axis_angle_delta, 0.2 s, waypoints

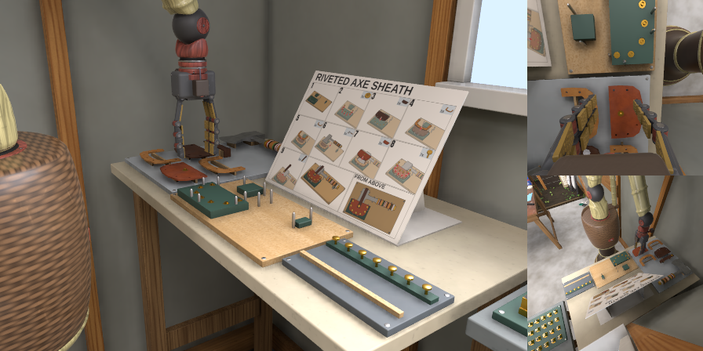R 506 95 82, -1 -1 -100, -100 6 1, 66. Base. Camera -28 -859 371, 58 75 -32, 79 -61 0

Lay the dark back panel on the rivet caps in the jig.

position: 2.5 5.1 -0.1; rotation: 0.92 -0.07 -0.38 0.6; gripper: 8.7
base: 0.0 0.0 0.0
